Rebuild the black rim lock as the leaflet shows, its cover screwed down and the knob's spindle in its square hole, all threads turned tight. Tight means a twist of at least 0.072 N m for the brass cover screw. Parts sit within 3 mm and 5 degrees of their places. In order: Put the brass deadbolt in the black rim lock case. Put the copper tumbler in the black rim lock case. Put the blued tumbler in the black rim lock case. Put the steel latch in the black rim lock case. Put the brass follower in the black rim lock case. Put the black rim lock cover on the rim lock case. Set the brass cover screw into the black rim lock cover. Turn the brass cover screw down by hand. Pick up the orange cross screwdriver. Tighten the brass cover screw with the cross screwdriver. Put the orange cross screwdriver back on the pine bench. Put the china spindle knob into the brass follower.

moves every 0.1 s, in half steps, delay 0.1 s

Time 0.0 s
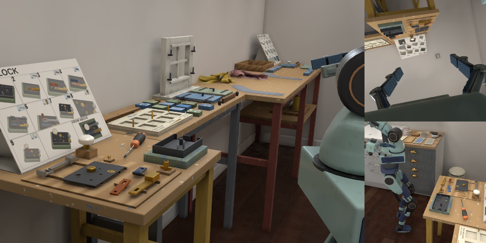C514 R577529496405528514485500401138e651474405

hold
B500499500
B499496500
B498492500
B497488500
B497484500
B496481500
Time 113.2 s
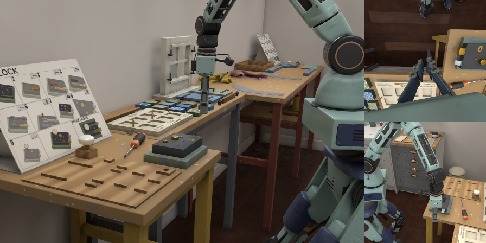C514 R523580618500600500487500401013e557454558

B488468500
B489471500
B490474500
B491478500
B493481500
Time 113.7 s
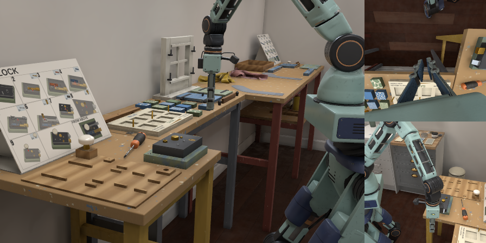C514 R530580635500600500487500401013e564454577

B494485500
B496490500
B498495500
hold
hold
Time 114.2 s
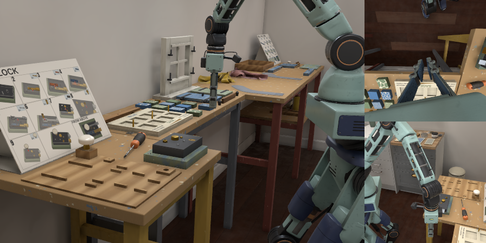C514 R532580640501600500487500401013e566454582

hold
hold
R486502491497494501537
R469506480493488502500
R447510469486476504500
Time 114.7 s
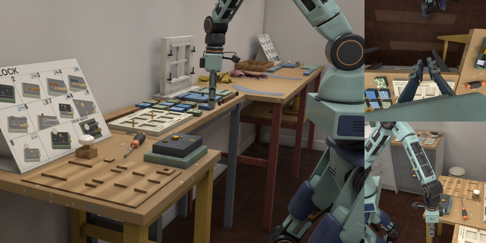C514 R530581638500600499490499400020e566454582

R432512459479464505500
R423512454475452510500
R421512453471446515500
R423510454469446521500
R427510455470446523500
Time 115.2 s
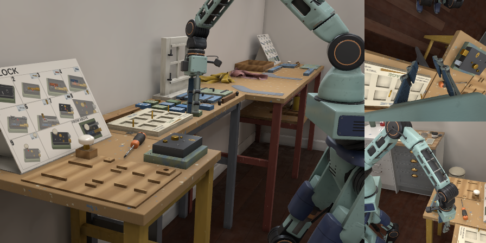C514 R511584627497597477530479407050e560461590

R431510456472446526500
R432512457470448530500
R432512459472450532500
R430510458473452535500
R427510455473454539500
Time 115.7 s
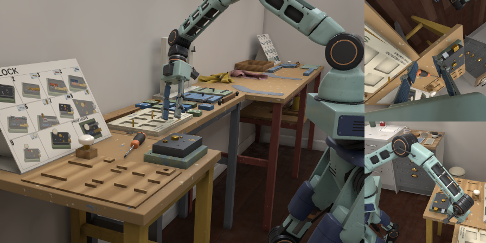C514 R492587615493586450576472441050e555475604

R424512456473456539500
R426514457476462538500
R429516456479468535500
R444520461486478529500
R460526469491488520500
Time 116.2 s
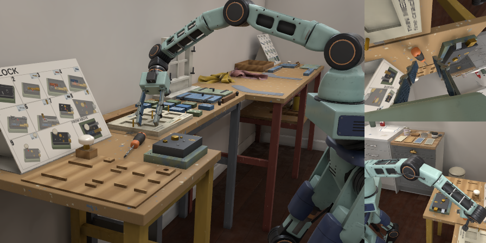C514 R471591602489569428598494479050e547502614

R478526479493494513500
R491522490
R497512497
hold
hold
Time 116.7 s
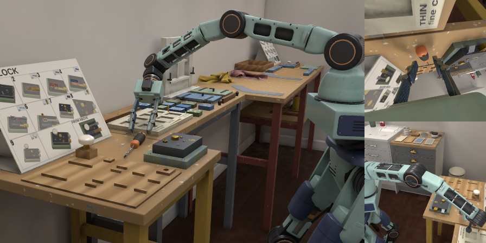C514 R468595599488566426598498482050e546508614

hold
hold
R499506497
R498512493
R498516493
R498516493
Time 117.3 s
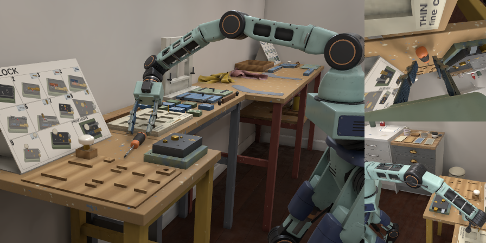C514 R468597598487566426598498482050e545509614

R498516495
R498516495
R498516495
R498514493
R499510496
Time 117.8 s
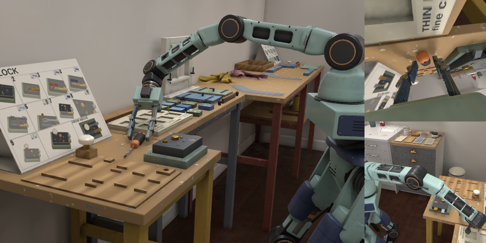C514 R468601596487566426598498482050e545512614

R501506498
hold
R500500500502500501472
hold
hold
